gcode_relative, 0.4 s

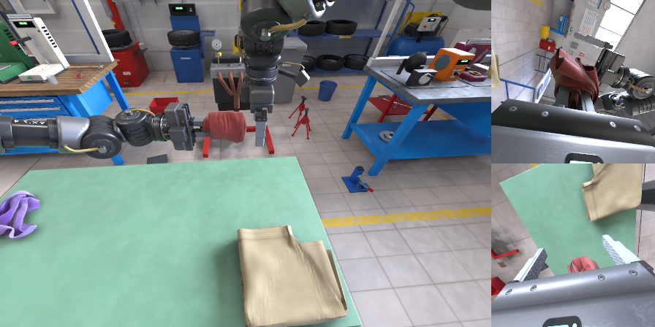R 545 -34 1228, 0 0 -100, -100 0 0, 107. L 526 63 1241, 0 -100 0, 11 0 99, 14. Base. Head 0 45. Camera 132 0 1507, 71 0 -71, 0 -100 0

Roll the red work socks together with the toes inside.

T1 G91 G1 X-0.2 Y34.9 Z-0.2
